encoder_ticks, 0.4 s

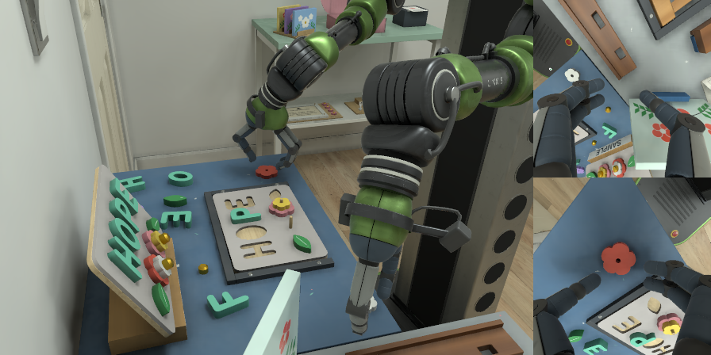R joints -30 -18 98 -40 -73 -95, 345 -147 792, 0 0 -100, -70 72 1, 50, tips 0 -34 131, 12 33 132, -12 33 132. L joints 17 -9 105 -17 -60 -153, 445 359 881, 0 0 -100, 76 65 0, 45, tips 0 32 145, 12 -31 146, -12 -31 146. Torso joints 738. Base. Camera 709 667 1268, -35 -79 -50, -91 41 0
1708,1839,3166,1589,1218,972,50,0,-34,131,12,33,132,-12,33,132,2239,1947,3246,1855,1367,310,45,0,32,145,12,-31,146,-12,-31,146,738,0,0,2048

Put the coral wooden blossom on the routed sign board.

1726,1829,3161,1583,1240,970,50,0,-34,131,12,33,132,-12,33,133,2239,1947,3245,1855,1367,310,46,0,32,145,12,-31,146,-12,-31,146,738,0,0,2048
